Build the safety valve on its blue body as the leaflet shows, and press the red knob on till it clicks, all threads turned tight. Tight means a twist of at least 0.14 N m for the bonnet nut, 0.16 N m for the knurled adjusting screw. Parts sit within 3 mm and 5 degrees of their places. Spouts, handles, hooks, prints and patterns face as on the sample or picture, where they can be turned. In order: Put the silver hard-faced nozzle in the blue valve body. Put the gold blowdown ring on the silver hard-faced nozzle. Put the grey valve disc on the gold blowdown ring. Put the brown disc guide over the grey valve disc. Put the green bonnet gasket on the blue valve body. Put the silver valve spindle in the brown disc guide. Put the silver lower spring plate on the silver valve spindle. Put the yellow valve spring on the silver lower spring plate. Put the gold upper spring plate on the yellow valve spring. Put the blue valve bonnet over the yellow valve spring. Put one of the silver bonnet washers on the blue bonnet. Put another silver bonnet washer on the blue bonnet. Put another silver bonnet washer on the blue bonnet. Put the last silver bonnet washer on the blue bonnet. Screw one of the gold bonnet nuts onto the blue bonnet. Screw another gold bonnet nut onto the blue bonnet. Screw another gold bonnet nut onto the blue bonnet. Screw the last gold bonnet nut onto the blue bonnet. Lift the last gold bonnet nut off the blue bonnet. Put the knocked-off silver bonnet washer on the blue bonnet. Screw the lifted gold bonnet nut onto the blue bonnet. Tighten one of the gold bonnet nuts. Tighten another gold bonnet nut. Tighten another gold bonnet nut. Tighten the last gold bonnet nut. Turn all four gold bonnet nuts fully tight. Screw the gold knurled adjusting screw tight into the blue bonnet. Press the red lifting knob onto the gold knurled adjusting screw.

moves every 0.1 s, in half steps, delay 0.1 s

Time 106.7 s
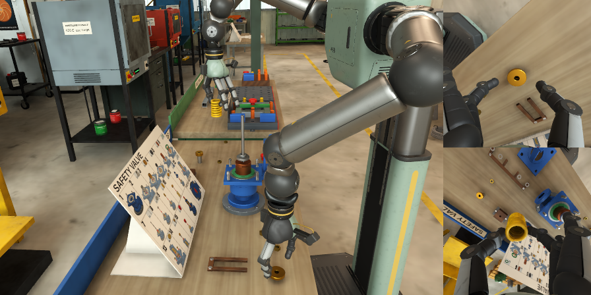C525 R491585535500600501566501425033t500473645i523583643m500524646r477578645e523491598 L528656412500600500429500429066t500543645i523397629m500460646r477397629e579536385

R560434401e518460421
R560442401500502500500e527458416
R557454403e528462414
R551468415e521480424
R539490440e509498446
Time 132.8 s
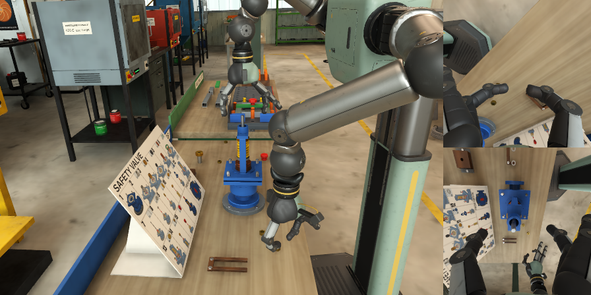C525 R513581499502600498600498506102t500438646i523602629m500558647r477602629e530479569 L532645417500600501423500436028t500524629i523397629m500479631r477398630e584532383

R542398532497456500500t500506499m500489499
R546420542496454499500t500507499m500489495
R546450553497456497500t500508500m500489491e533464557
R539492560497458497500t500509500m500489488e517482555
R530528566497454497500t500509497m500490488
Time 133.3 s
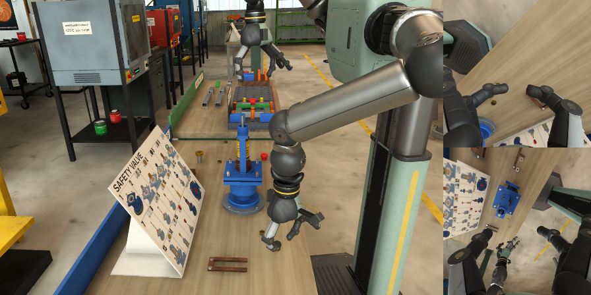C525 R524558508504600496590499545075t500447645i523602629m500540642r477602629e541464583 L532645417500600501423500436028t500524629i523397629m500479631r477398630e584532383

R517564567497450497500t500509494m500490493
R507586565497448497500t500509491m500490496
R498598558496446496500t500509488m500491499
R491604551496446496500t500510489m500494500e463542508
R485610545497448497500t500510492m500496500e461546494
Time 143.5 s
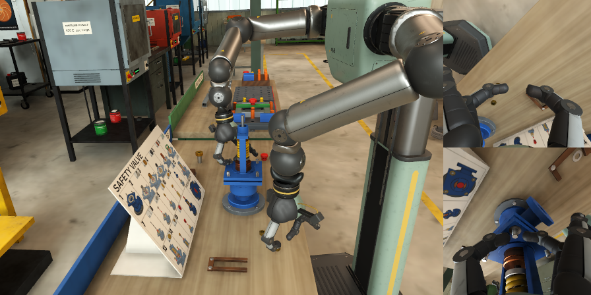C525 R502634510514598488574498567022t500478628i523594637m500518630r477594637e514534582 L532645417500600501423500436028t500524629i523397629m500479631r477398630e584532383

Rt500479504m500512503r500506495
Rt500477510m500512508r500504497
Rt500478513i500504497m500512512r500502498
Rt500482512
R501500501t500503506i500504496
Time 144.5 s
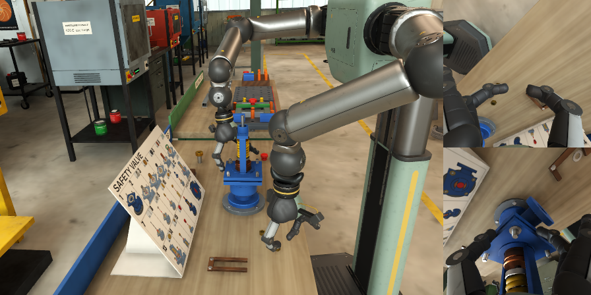C525 R502634510514598488574498567069t500454642i523602629m500541643r477600632e514534582 L532645417500600501423500436028t500524629i523397629m500479631r477398630e584532383

R504482513500506500500t500503500
R507470524499516499500t500503500
R516472546497536494500
R527484566497554491500t500501500
R533500571497568491500
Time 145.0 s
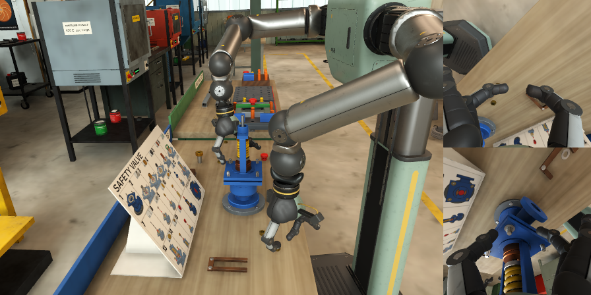C525 R503630515514598485583497556065t500458641i523602629m500541643r477600632e514532591 L532645417500600501423500436028t500524629i523397629m500479631r477398630e584532383

R533512568496574490500t500499500
R531518561493576490500
R529522556492576491500e539534593
R529530553492576494500e545534587
R530536551490578496500e552540583
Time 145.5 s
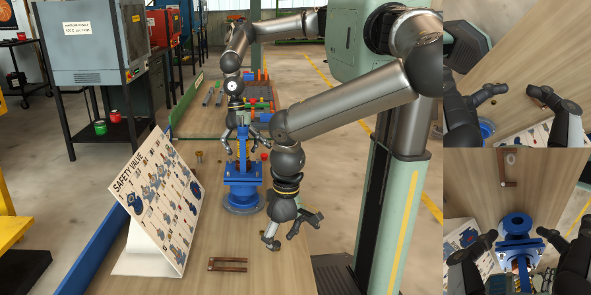C525 R512633531508596473599490492065t500458641i523602629m500541643r477600632e522541619 L532645417500600501423500436028t500524629i523397629m500479631r477398630e584532383

R527542549489576497500e555540574
R526550547489574497500
R525560540490568498500
R521566530492558500500
R512556519493538501500
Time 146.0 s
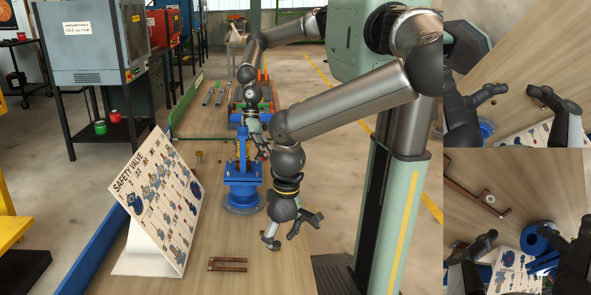C525 R518646544488593465570483431066t500457641i523602629m500541643r477600632e537552638 L532645417500600501423500436028t500524629i523397629m500479631r477398630e584532383

R507542510496522501500
R501520501
hold
hold
R503498500500500500500
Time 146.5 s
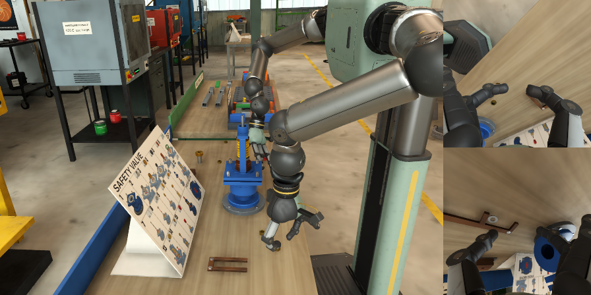C525 R519656546480592465556481419066t500457641i523602629m500541643r477600632e542559640 L531645417500600501423500436028t500524629i523397629m500479631r477398630e584532383

hold
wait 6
R503502500
R503506500
R503510500
R503510503
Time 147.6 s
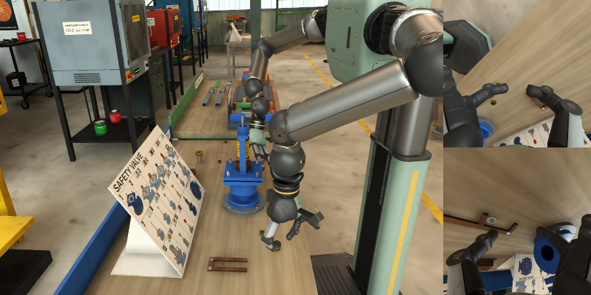C525 R520657546481592466556481419066t500457641i523602629m500541643r477600632e542559640 L532645417500600501423500436028t500524629i523397629m500479631r477398630e584532383

R503510503
R503508503
R503508500
R501510501
R501510501
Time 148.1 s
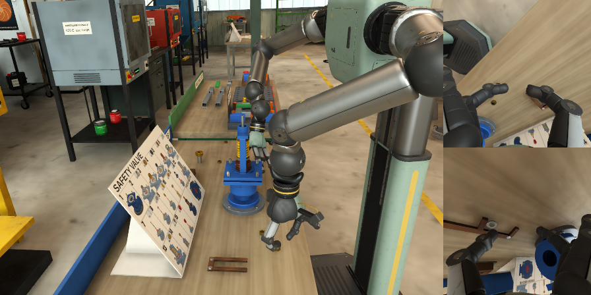C525 R520659546481592465556481419066t500457641i523602629m500541643r477600632e543561639 L532645417500600501423500436028t500524629i523397629m500479631r477398630e584532383

R503510503
R504510501
R503510500
R501508501
R501508501
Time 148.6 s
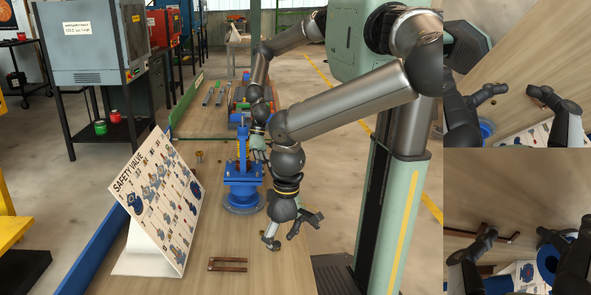C525 R520662546480592466556481419066t500457641i523602629m500541643r477600632e543562639 L532645417500600501423500436028t500524629i523397629m500479631r477398630e584532383

R501508501
R501498501
hold
hold
hold
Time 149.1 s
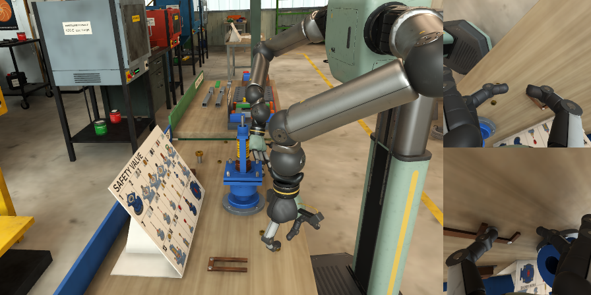C525 R520663546480592466556482419066t500457641i523602629m500541643r477600632e543563638 L532645417500600501423500436028t500524629i523397629m500479631r477398630e584532383

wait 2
R510500502
R518502499
R524502499
R528500500
R528500500
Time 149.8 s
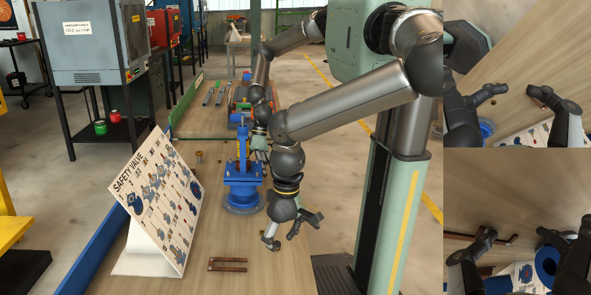C525 R523663545480592466556482419066t500457641i523602629m500541643r477600632e544563639 L532645417500600501423500436028t500524629i523397629m500479631r477398630e584532383

R527500499
R524500499t500501500
R520500500
R514500500
hold
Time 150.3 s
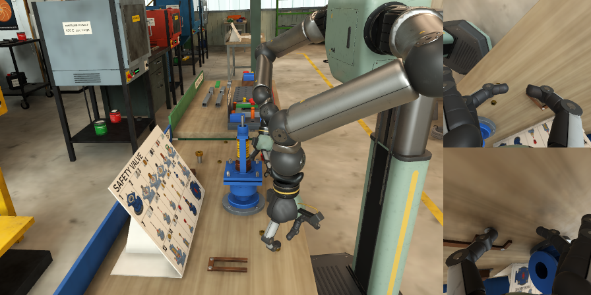C525 R529663545480592466556482419066t500457641i523602629m500541643r477600632e545565640 L532645417500600501423500436028t500524629i523397629m500479631r477398630e584532383

hold
hold
R500492506501510499500t500504495m500497495r500503497
R500484511507520496500t500507491m500493491
R493482515513532493500t500510489m500491489
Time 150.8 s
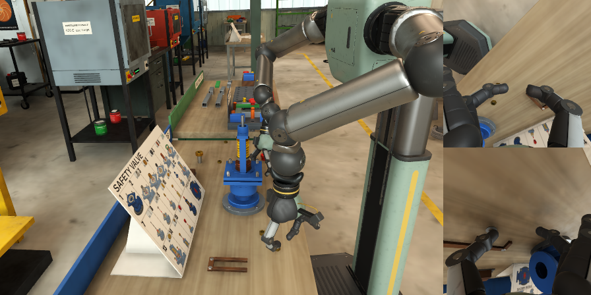C525 R530662546480593468551482416061t500460639i523602629m500538640r477599632e546565640 L532645417500600501423500436028t500524629i523397629m500479631r477398630e584532383

R488488517516542493500t500509492m500490492e464500460
R481492518519548490500m500490496
R478498518519550488500t500504498m500490499
R477502517517546486500t500503500m500494500
R480506517516542488500t500503501m500496500
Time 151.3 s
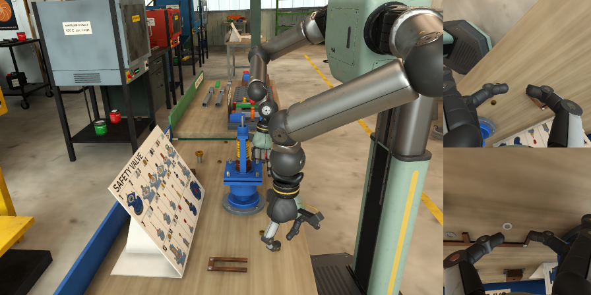C525 R525660551481598490513493401035t500471628i523602629m500524631r477599632e537565630 L531645417500600501423500436028t500524629i523397629m500479631r477398630e584532383

R484508515511532492500t500504501
R488508511507520493500t500505501
R494506508504510496500t500505500i500499501m500498499r500503497
Rt500505499i500495504m500495498r500500499
Rt500502500i500501500m500500499r500504496
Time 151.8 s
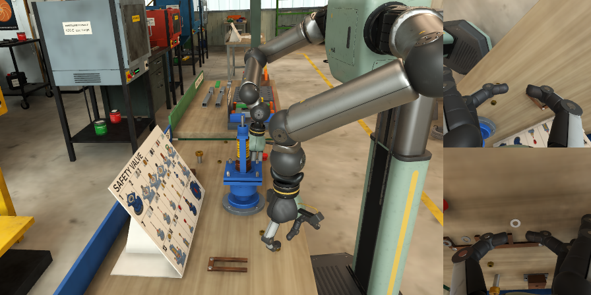C525 R522662554486599502491501400026t500476629i523602630m500520630r477598633e533567622 L532645417500600501423500436028t500524629i523397629m500479631r477398630e584532383

R503498500m500501500r500502498
R503500500
R506512503
R508524503m500501501
R507528502
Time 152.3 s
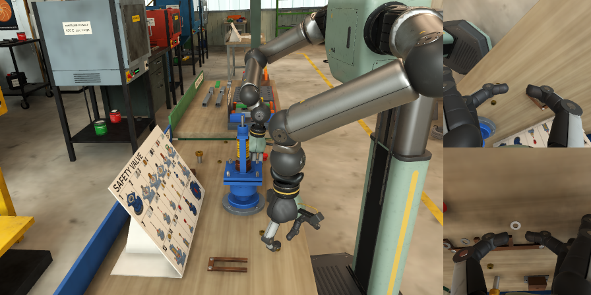C525 R522664554486599502492501400025t500478629i523602629m500520630r477596635e533567621 L532645417500600501423500436028t500524629i523397629m500479631r477398630e584532383

R503524503499500501500
R503514503
hold
R501500501r500505496
hold
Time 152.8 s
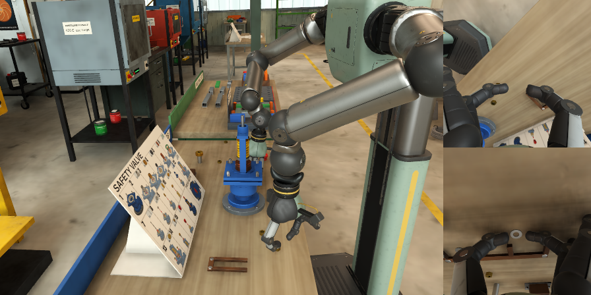C525 R523668554486599501491500400025t500478629i523603629m500521631r477596635e535570622 L532645417500600501423500436028t500524629i523397629m500479631r477398630e584532383

Rt500502500m500498500r500506494
Rt500505500m500495500
R501502501
Rt500504500m500495500
Rt500503500m500495500
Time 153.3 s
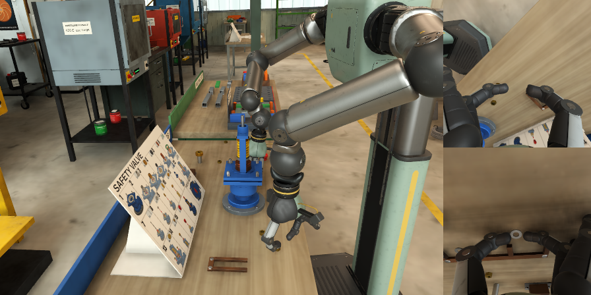C525 R523668554486599501491500400017t500482629i523603629m500517630r477598633e535570622 L532645417500600501423500436028t500524629i523397629m500479631r477398630e584532383

R501500501m500495500
Rt500500501m500498500
Rt500500499i500498502m500497498r500504497
Rt500501498i500494505m500495497r500501500
Rr500497502
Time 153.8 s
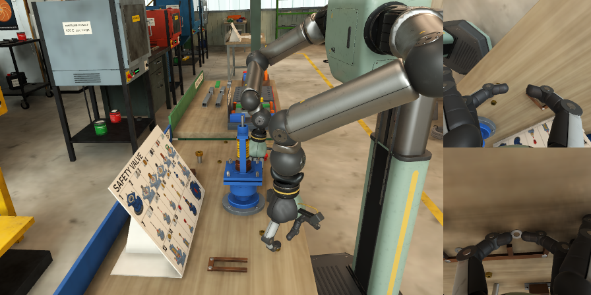C525 R523668554486599501492500400014t500483629i523603629m500514631r477599632e535570622 L532645417500600501423500436028t500524629i523397629m500479631r477398630e584532383

Rt500503499i500494505m500495498r500494505
Ri500494505r500495504
Ri500494505r500497502
Rt500504498i500494505m500495498
hold
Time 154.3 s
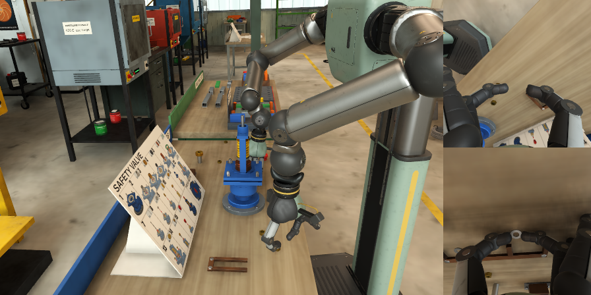C525 R523668554486599500492499400013t500482629i523601631m500514630r477594637e535570622 L532645417500600501423500436028t500524629i523397629m500479631r477398630e584532383

Ri500494505r500496503
R501498504
R501494504
R501488504i500494505r500499501
R504482501i500494505
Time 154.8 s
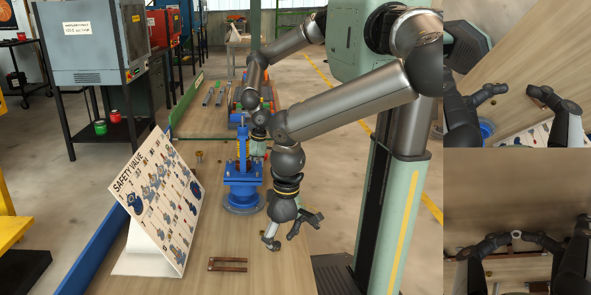C525 R523667554486599501492499400013t500482629i523598633m500514631r477591639e535570622 L532645417500600501423500436028t500524629i523397629m500479631r477398630e584532383

R514472495500498500500i500494505
R530460485500494500500e478478483
R549444467500486500500e451452455
R562430449500480500500e431426422
R562418435500472500500e424402390
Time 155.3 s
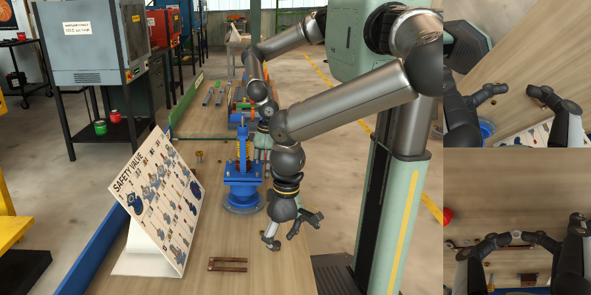C525 R530657548486599499499499400013t500482629i523591639m500514631r477591639e529564618 L532645417500600500423500436028t500524629i523397629m500479631r477398630e584532383

R552410425501464499500e430380367
R533408416501460499500e449366363
R511410411501460499500e472376385
R485414409501460499500e492382408
R462426409500462500500e501410441
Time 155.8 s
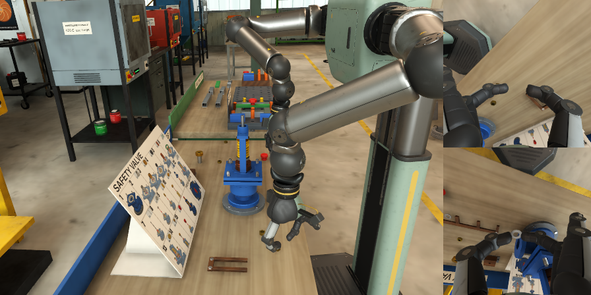C525 R538633526487599496533500405013t500482629i523591639m500514631r477591639e514533586 L532645416500600501423500436028t500524629i523397629m500479631r477398630e584532383

R442452420500470500500e503454466
R432478435499478499500e503482480
R444502459499488499500
R466516482500494500500
R487514496
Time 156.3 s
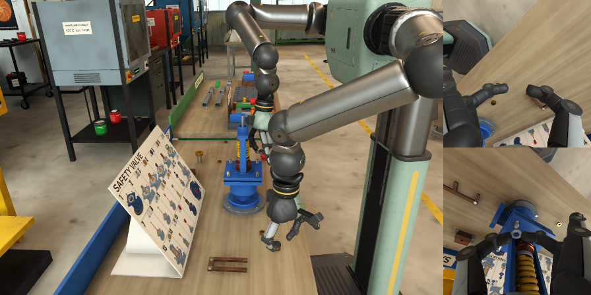C525 R523625509489599493552500414013t500482629i523591639m500514631r477591639e514520576 L531645417500600501423500436028t500524629i523397629m500479631r477398630e584532383

R499504501499500501500
hold
hold
hold
hold
R503500503
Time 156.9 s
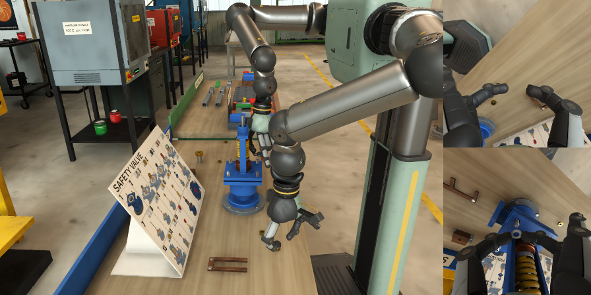C525 R522627508488599493552500415013t500482629i523591639m500514631r477591639e514522576 L532645417500600501423500436028t500524629i523397629m500479631r477398630e584532383

R506504503
R506508503
R506510503
R506510503
R506508503
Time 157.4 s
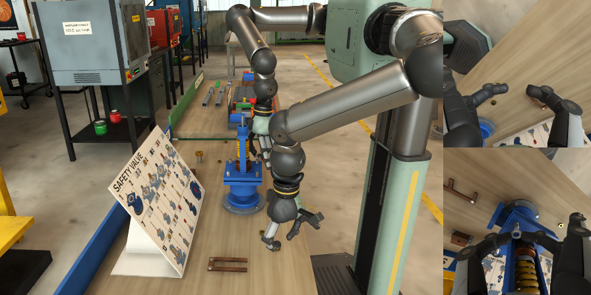C525 R523629508488599493552500415013t500482629i523591639m500514631r477591639e514523575 L532645417500600501423500436028t500524629i523397629m500479631r477398630e584532383

R503508503
R503510503
R503510503
R500508503
R501508501
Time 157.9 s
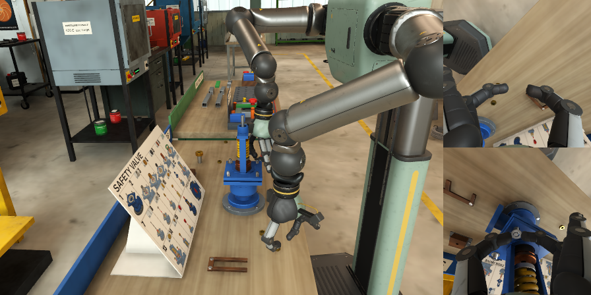C525 R523632508488599493552500415013t500482629i523591639m500514631r477591639e514525575 L532645417500600501423500436028t500524629i523397629m500479631r477398630e584532383

R501510501
R503510503
R503508503
R501506501
hold
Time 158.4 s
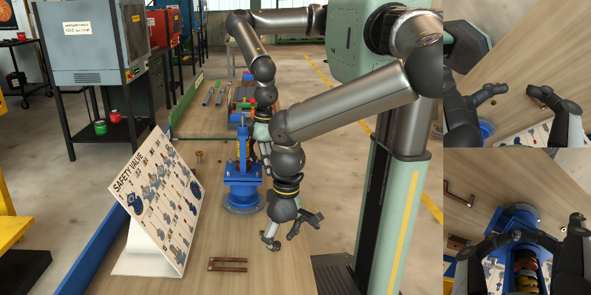C525 R523634508488599493552500415013t500482629i523591639m500514631r477591639e514527575 L532645417500600501423500436028t500524629i523397629m500479631r477398630e584532383

hold
Rt500502499m500496498
Rt500501500m500498500
Rt500499500m500501500r500501500
hold
Rt500498500m500502500
R503500503m500502500r500500501
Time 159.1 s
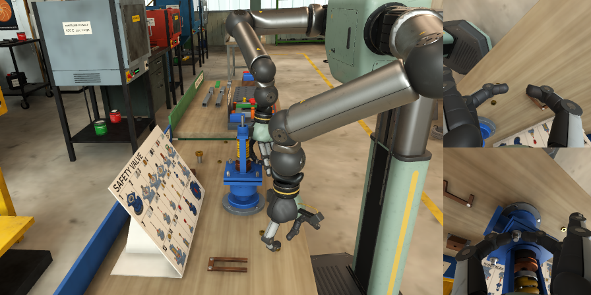C525 R523635508488599493552500415014t500482629i523591639m500514631r477590639e514528574 L532645417500600501423500436028t500524629i523397629m500479631r477398630e584532383

Rt500496500m500504500
Rt500492500i500504497m500509500r500503498
Rt500487501i500507494m500514500r500506495
Rt500483501i500507494m500517499r500505496
Rt500486503i500508493m500519501r500504497
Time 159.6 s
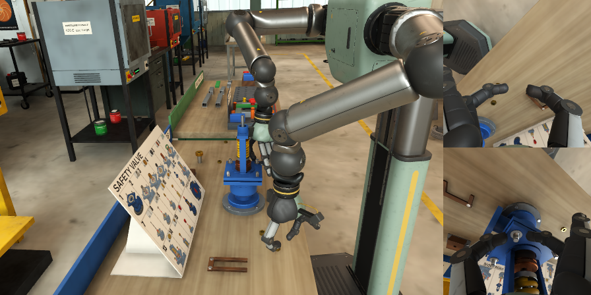C525 R523635509488599493552500415033t500473629i523595636m500524630r477593637e514528574 L532645417500600501423500436028t500524629i523397629m500479631r477398630e584532383

Rt500489507i500506495m500516506r500505496
Rt500491511m500509511r500510492
Rt500494510i500502498m500504511r500508493
Rt500497506m500499507r500507494
Ri500501499
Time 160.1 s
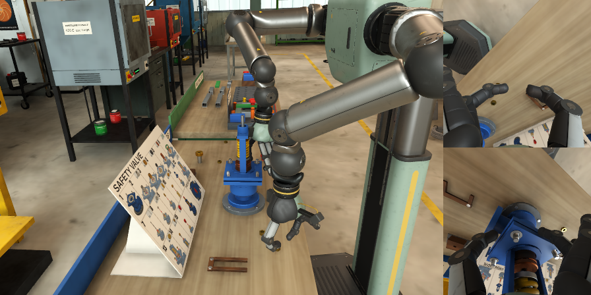C525 R523635508488599493552500415068t500457640i523601630m500543641r477599632e514528574 L532645417500600501423500436028t500524629i523397629m500479631r477398630e584532383

hold
hold
R501496504
R503482517
R505470537497498500500
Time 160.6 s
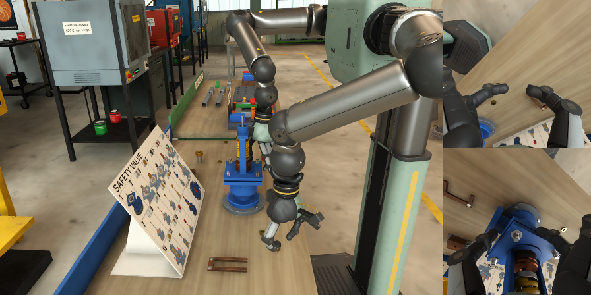C525 R523634509488599493552500415066t500457642i523602629m500541643r477603629e514528575 L532645417500600501423500436028t500524629i523397629m500479631r477398630e584532383

R506472575494492503500
R504484610491488503500e505482629
R501500630486484503500e521494666
R502512634483480503500e545510687
R503524630484478501500e573522691
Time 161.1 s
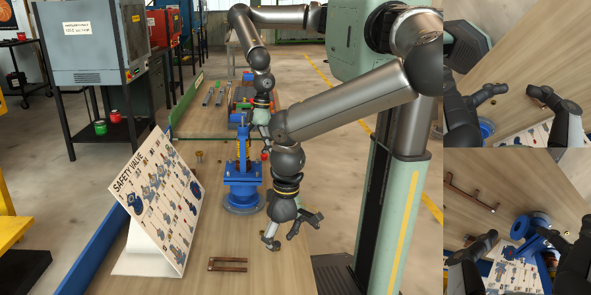C525 R524631534487598483561494421066t500457641i523602629m500541643r477603629e516523603 L532645417500600501423500436028t500524629i523397629m500479631r477398630e584531383

R501530627484478501500e597528684
R502542626484478501500e617532667
R502554626483478503500e636542647
R499568615484480501500e628556610
R500578595487484501500e596556565
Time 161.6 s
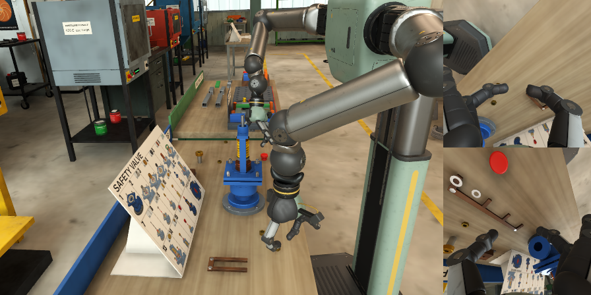C525 R525642567491594466576484437066t500457641i523602629m500541643r477603629e544531649 L532645417500600501423500436028t500524629i523397629m500479631r477398630e584532383

R499570559493488501500e546542525
R500554528
R500528506
R503510500500500500500
hold
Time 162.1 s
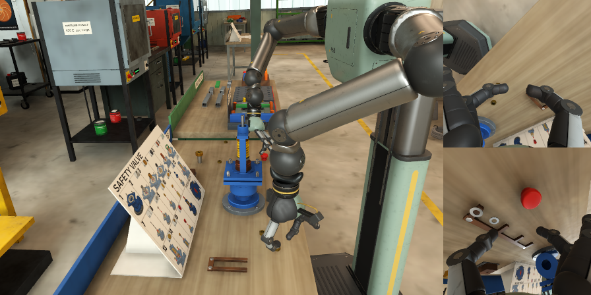C525 R525656578493592461580481443066t500457641i523602629m500541643r477603629e557541657 L531645417500600501423500436028t500524629i523397629m500479631r477398630e584532383

hold
hold
R501502499
R501506499
R503510497
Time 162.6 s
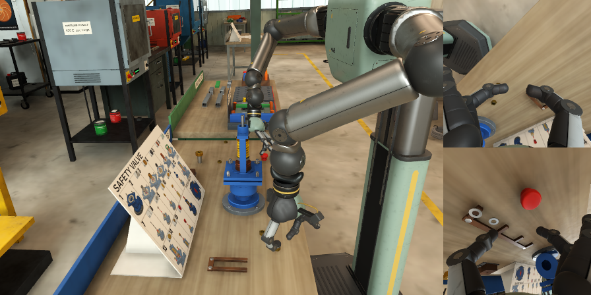C525 R525657578493592461580481443066t500457641i523602629m500541643r477603629e557541657 L532645417500600501423500436028t500524629i523397629m500479631r477398630e584532383

R504510499
R504510499
R501510499
R501510499
R501510499
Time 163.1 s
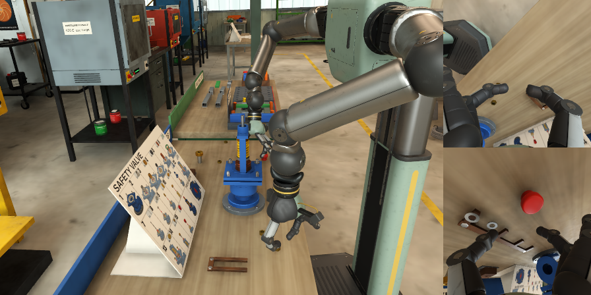C525 R525660578493592461580481443066t500457641i523602629m500541643r477603629e555543656 L532645417500600501423500436028t500524629i523397629m500479631r477398630e584532383

R503510500
R503510500
R501510501
R501510501
hold
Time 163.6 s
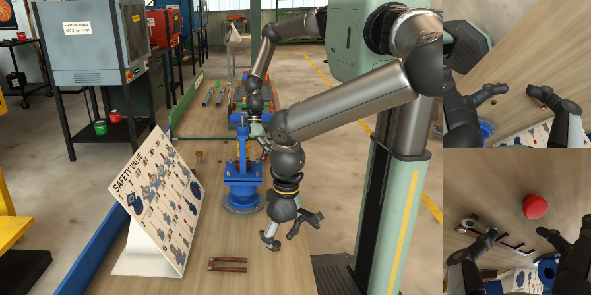C525 R525663578493592461580481443065t500458641i523602629m500541643r477603629e555545655 L532645417500600501423500436028t500524629i523397629m500479631r477398630e584532383

R503498500
hold
hold
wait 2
Rt500499500
R504500499
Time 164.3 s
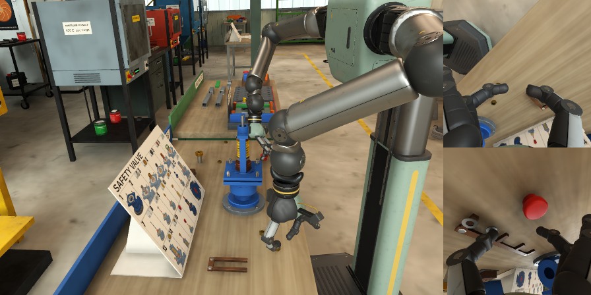C525 R525662578493592461580481443065t500458641i523602629m500541643r477603629e555545655 L532645417500600501423500436028t500524629i523397629m500479631r477398630e584532383

R511500495
R520500492
R524500491
R526500489
R526500489
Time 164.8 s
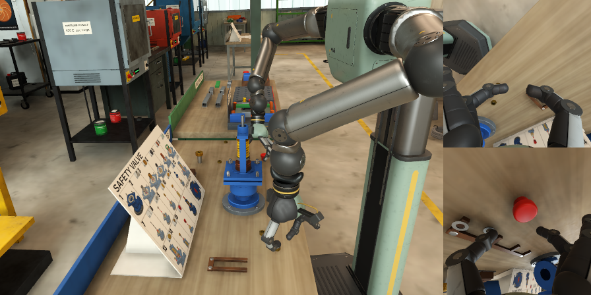C525 R529663576493592461580482443066t500457641i523602629m500541643r477603629e555545655 L532645417500600501423500436028t500524629i523397629m500479631r477398630e584532383

R523500492
R520500492
R516500493
hold
Rt500501501
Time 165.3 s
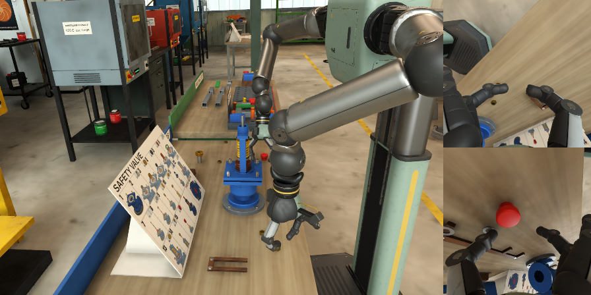C525 R534663573493592461580482443067t500457641i523602629m500541643r477603629e556546656 L532645417500600501423500436028t500524629i523397629m500479631r477398630e584532383

hold
hold
R499494504504500499500t500504495m500497495
R496486510508500500500t500508490m500493491
R488484511513500502500t500510488m500491489
R484488512516498502500t500509491m500490492
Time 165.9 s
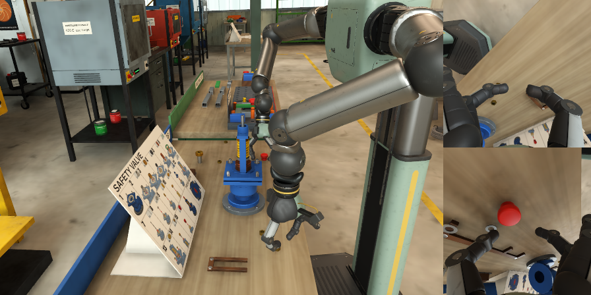C525 R533661574493593464580483442058t500461638i523602629m500537638r477603629e555546656 L532645417500600501423500436028t500524629i523397629m500479631r477398630e584532383

R479492512521498502500t500506495m500490496
R474498514524498502500t500504498m500490498
R473504512521498502500t500503500m500494500
R477506511518498502500t500503501m500496500e459496470
R484506507513498502500t500506502
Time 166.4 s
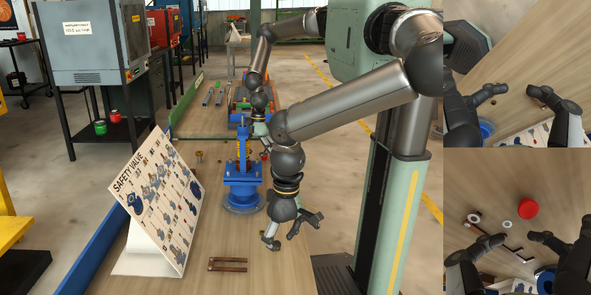C525 R527660578493598481581495442034t500471627i523602629m500523631r477603629e547545650 L531645417500600501423500436028t500524629i523397629m500479631r477398630e584532383

R487506507510498502500t500504500i500499501m500498499r500499501
R494504506t500505499i500497503m500496498r500496503
Rt500501500i500501500m500499500r500499500
Ri500501500m500499500r500501499
Rt500502499i500497503m500497499r500499501
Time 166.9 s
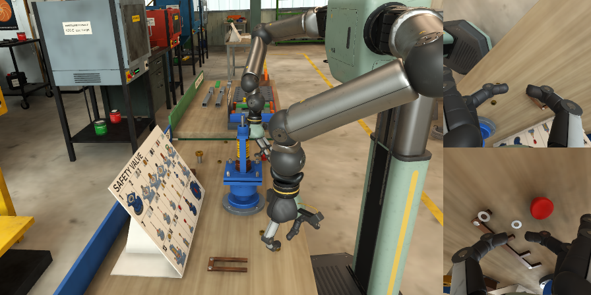C525 R524662580492599489582500442025t500476628i523601630m500519630r477600631e543544646 L532645417500600501423500436028t500524629i523397629m500479631r477398630e584532383

Rt500501500i500499500m500501500r500502499
Ri500501499m500502501
R503506500
R504520501
R503528503i500503497
